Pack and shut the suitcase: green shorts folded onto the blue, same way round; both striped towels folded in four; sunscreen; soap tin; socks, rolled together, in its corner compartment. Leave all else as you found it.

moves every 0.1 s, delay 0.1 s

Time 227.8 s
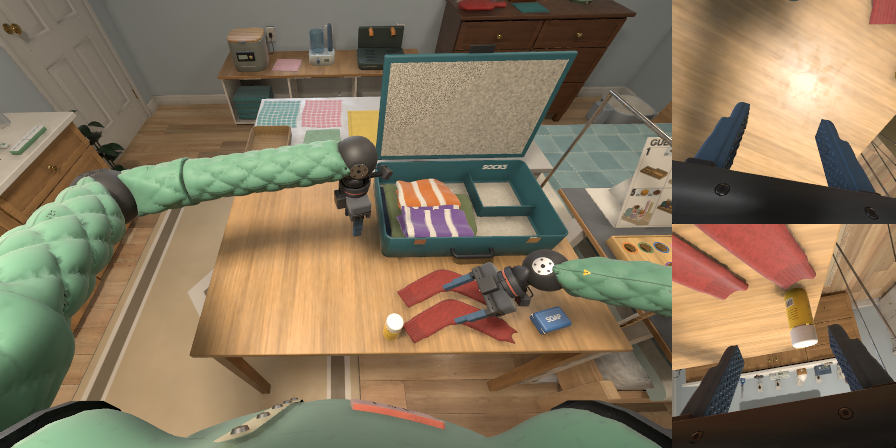C552 R565677317423564493510501400076e685571254 L505653362500600500527500404060e378607343 E500552

R466520489498504515500 L486506494500496500500
R465520489498504515500 L486507494500496500500
R465519489499504515500 L486507495499496500500
R469518489499503514500 L487506495499496500500
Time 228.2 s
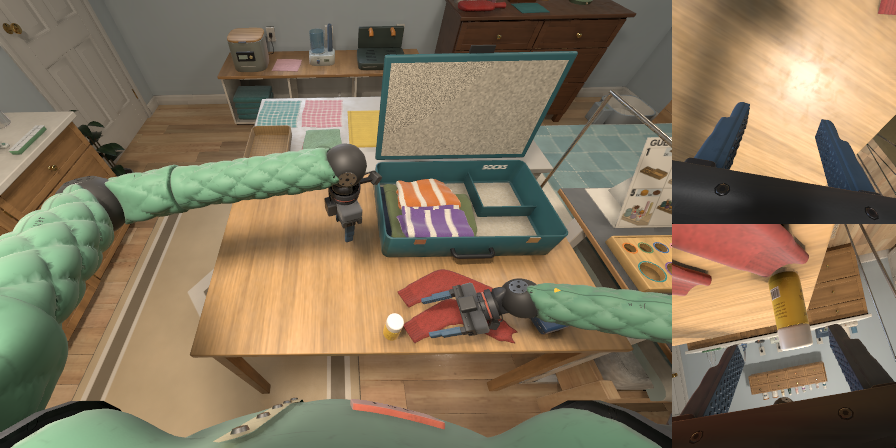C552 R550685311410544497503501400076e682584259 L500655360500600501533501405060e373608339 E500552

R481511494499502508500 L491505497
R492504499
R499501502
R499502501500500500500
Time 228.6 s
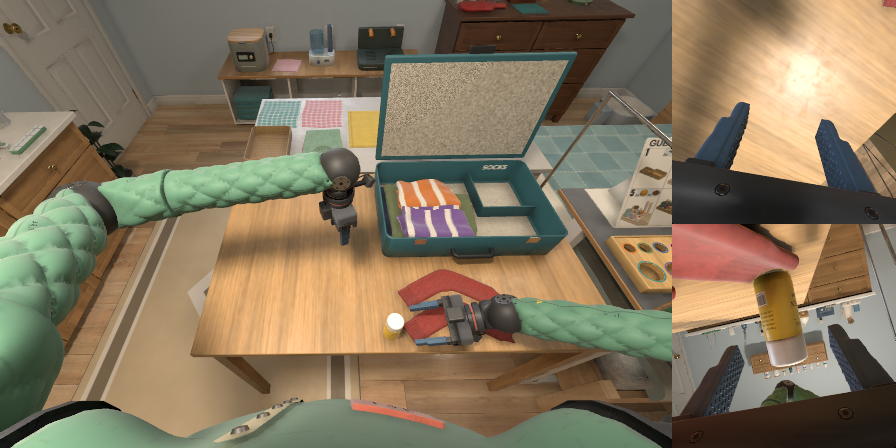C552 R544689309406535499501500400076e679594259 L498656359500600500535500406060e371609338 E500552

hold
hold
hold
hold
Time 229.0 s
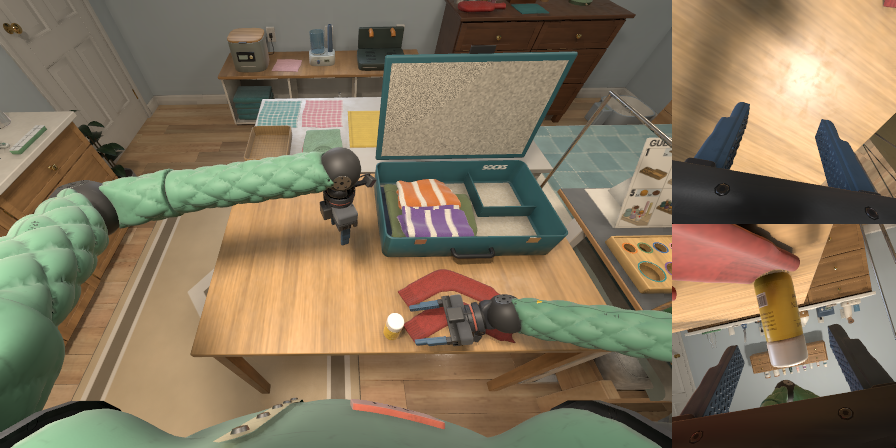C552 R544689309406535499501500400076e679594259 L498656359500600500535500406060e371609338 E500552

R493503501
R487505500
R482507500
R480508501e495510505
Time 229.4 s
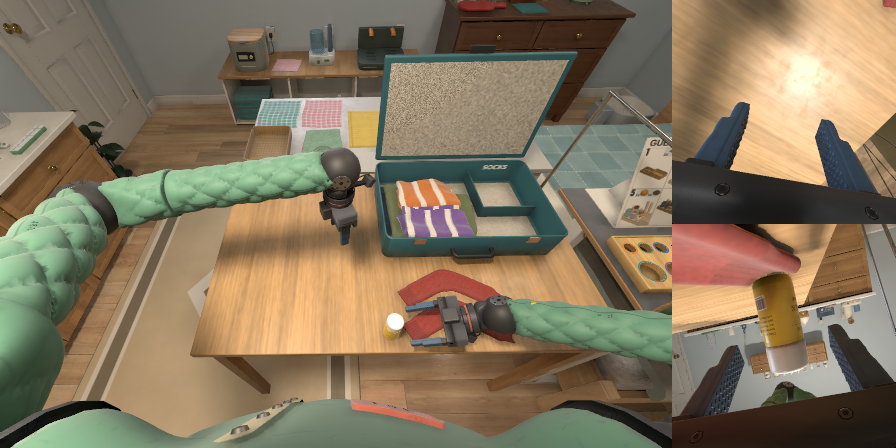C552 R541690309406535499501500400076e678596260 L498656358500600500535500406060e370609338 E500552

R479509501e494511506
R479509500e494512504
R482509500
R486507501
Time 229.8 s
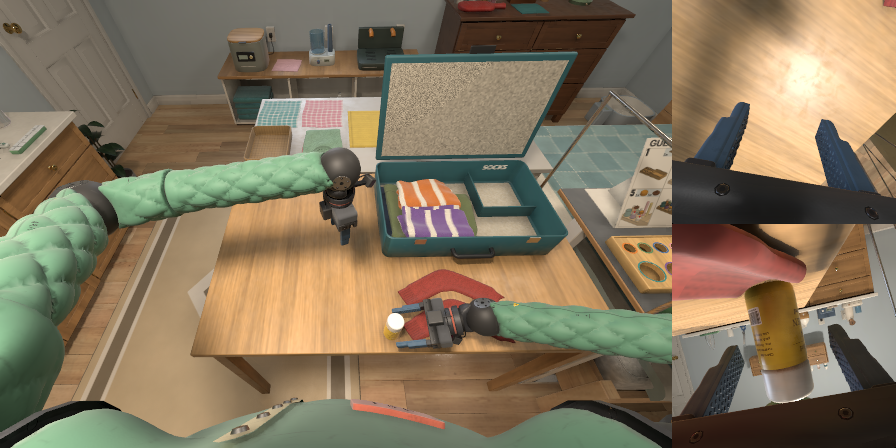C552 R533694309406535499501500400076e675602265 L498656359500600500535500406060e371609338 E500552

R492504501
hold
hold
hold
R498501501
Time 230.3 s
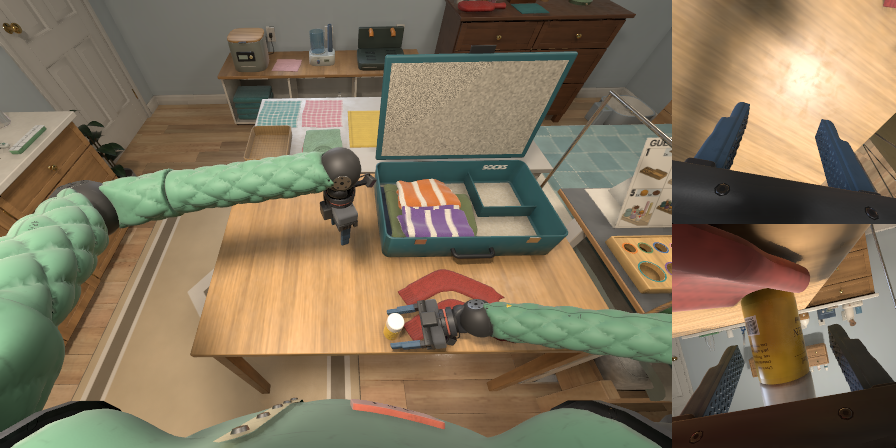C552 R530695309406535499501500400076e673605267 L498656359500600500535500406060e371609338 E500552

hold
R498501502
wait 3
R499501501500500500495
hold
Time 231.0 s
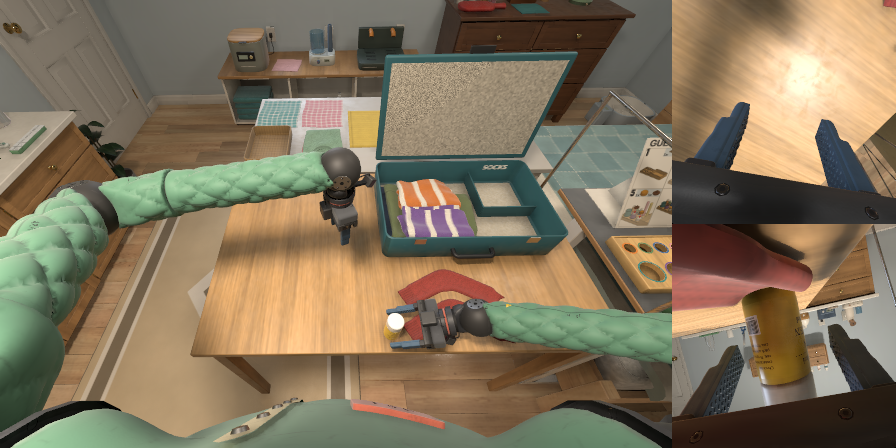C552 R530695309406535499501500400076e673605267 L498656359500600500535500406060e371609338 E500552

hold
R499501501499500500495
hold
R498501501500500500495
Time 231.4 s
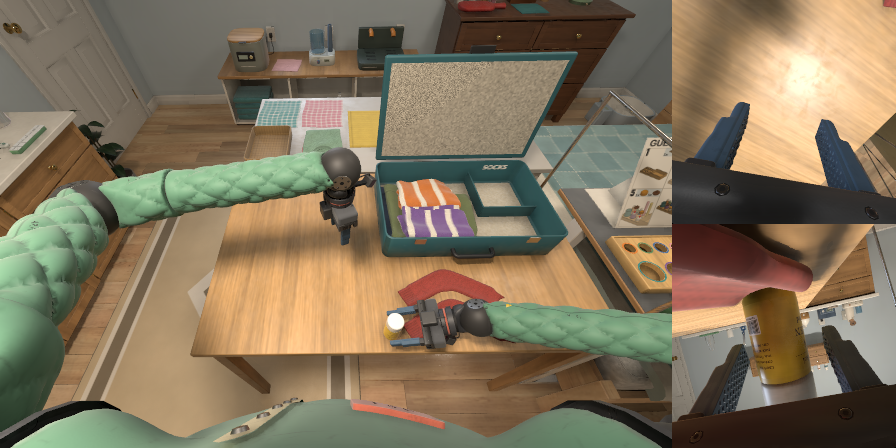C552 R530695309406535499501500400066e673605267 L498656359500600500535500406060e371609338 E500552

hold
R499501500500500500495
hold
R498501501500500500495
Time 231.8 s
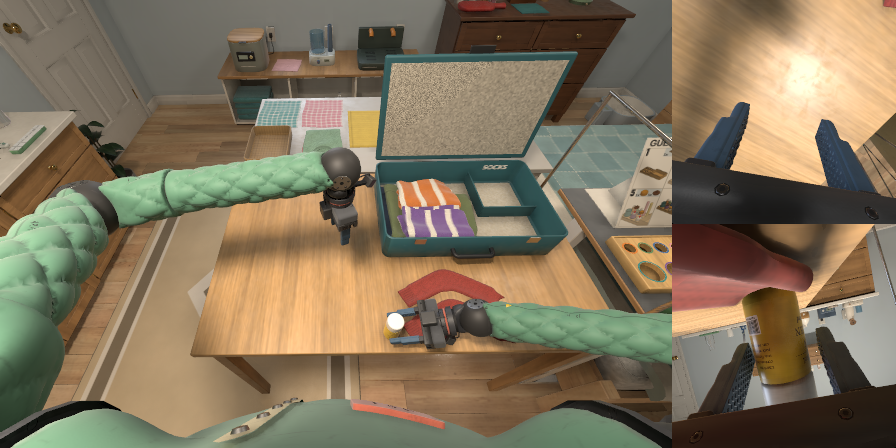C552 R530695309406534499501500400056e673605267 L498656359500600500535500406060e371609338 E500552

R498501501
hold
R499501501500500499495
hold
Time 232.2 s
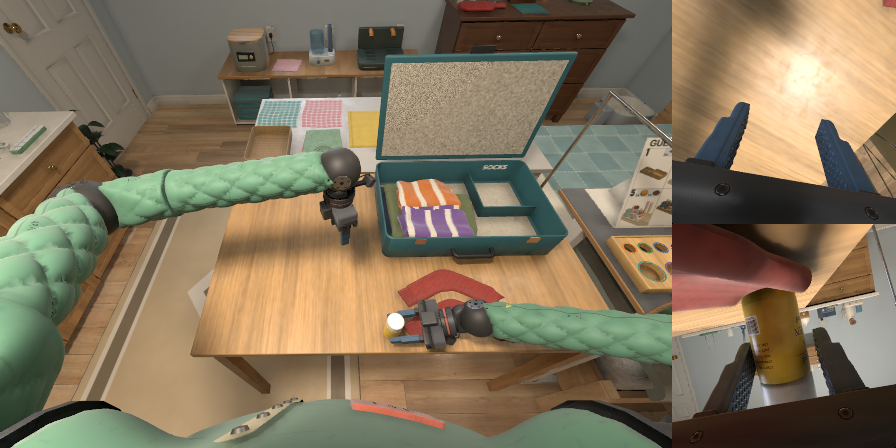C552 R530695309406534500501500400051e673605267 L498656359500600500535500406060e371609338 E500552

R499501501499500500495
hold
R498501501500499500495
hold
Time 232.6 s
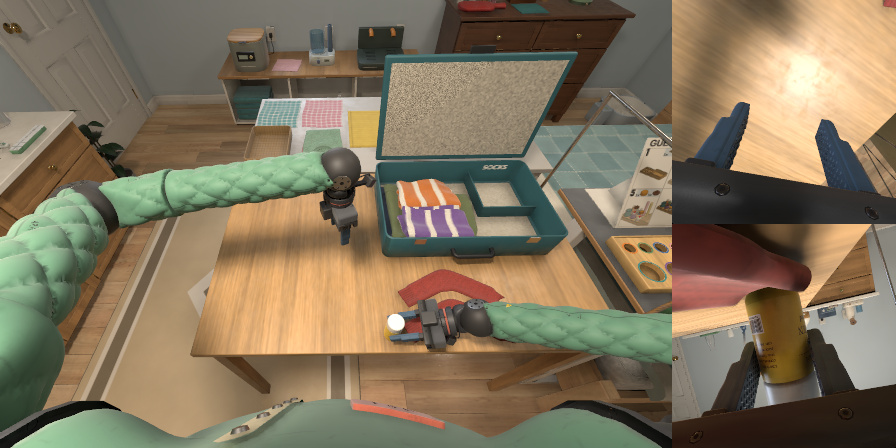C552 R530695309406534499500500400042e673605267 L498656359500600500535500406060e371609338 E500552

hold
hold
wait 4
R500488501500500497500
R501475502500500494500
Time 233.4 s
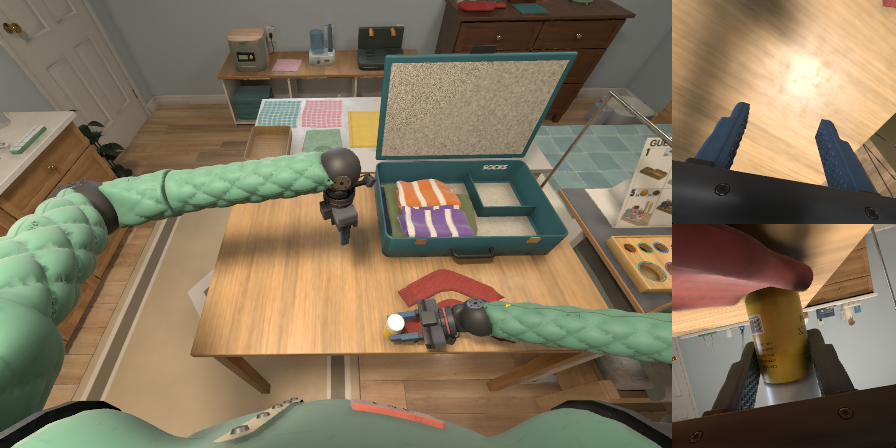C552 R530695309406534499501500400041e673605267 L498656359500600500535500406060e371609338 E500552

R501469503500500493500
R502470503500500493500
R503472504500500493500e512468495
R504476505499500492500e511472492 L499501501
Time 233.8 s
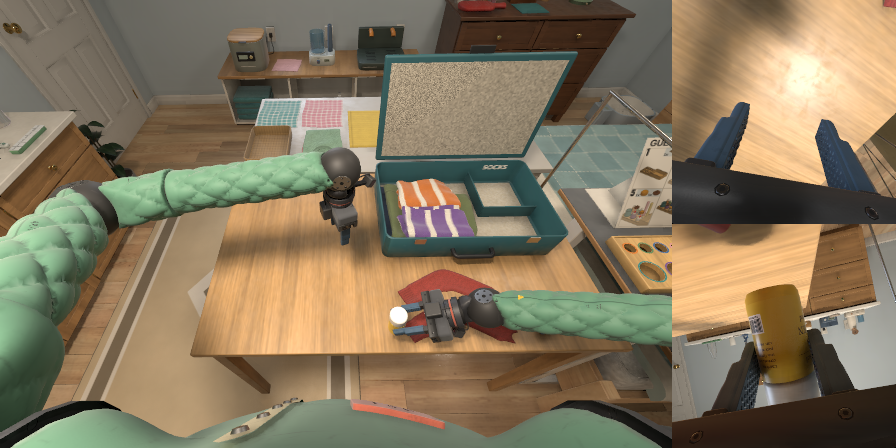C552 R531682310410543500501500400041e676592272 L498656358500600500535500406060e371609338 E500552

R507480506499499491500e510475490
R511482508499499490500
R515483511499500490500
R519483514500500489500
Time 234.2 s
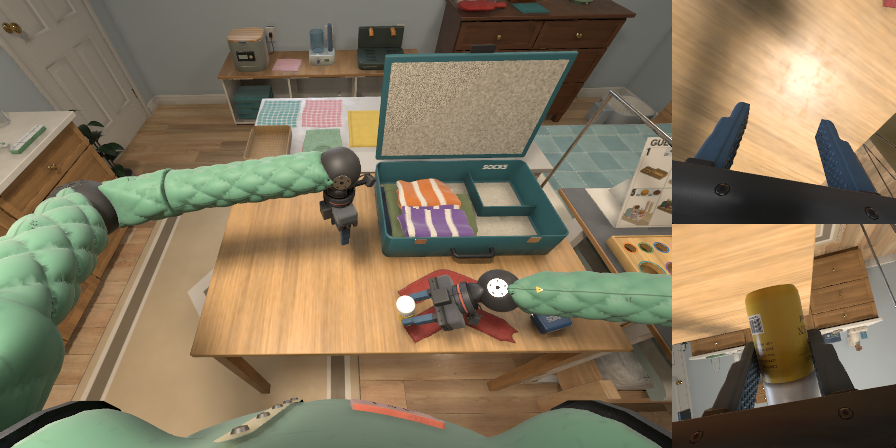C552 R536672312416554499501500400041e679580273 L498655358500600500535500406060e371609338 E500552

R524483516500500489500
R529483519500500489500
R532484522500500489500
R534486524500500488500
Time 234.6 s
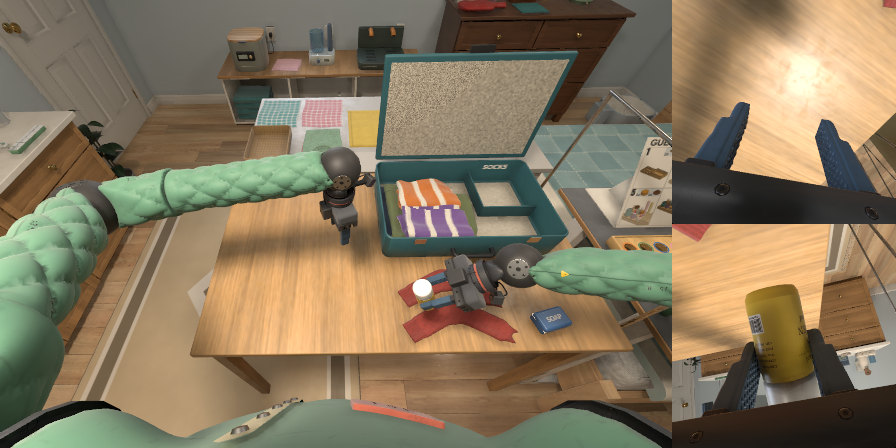C552 R548664319426567500501500400041e683570267 L498655358500600500535500406060e371609338 E500552

R538487527500500488500
R540487528499500488500
R541489529499500488500
R542491530500500488500
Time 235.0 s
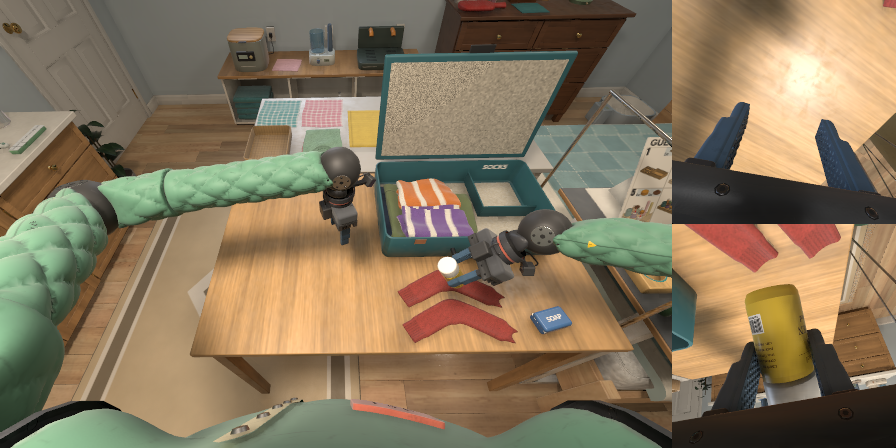C552 R565658330439579500501500400041e685564261 L498655358500600500535500406060e370609338 E500552

R543493531500500488500e503487489
R542495531500500487500e502489493
R540497531500500487500
R537499528500500487500
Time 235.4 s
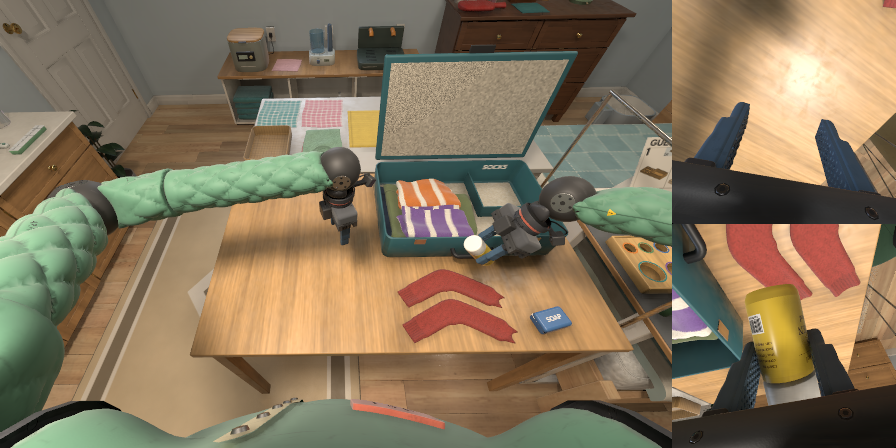C552 R584654343454589500501500400041e685560259 L498656358500600500535500406060e370609337 E500552

R537500529500500487500
R536502529500499488500
R536502531500499488500
R536502533500500487500
